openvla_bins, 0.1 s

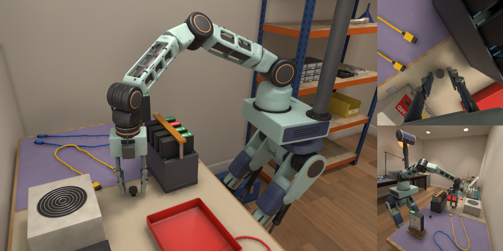R -164 178 837, -2 89 46, 99 -4 13, 45. Base. Camera 569, 1 -90 -44

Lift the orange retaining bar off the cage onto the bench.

128 117 122 128 144 136 83 128 128 128
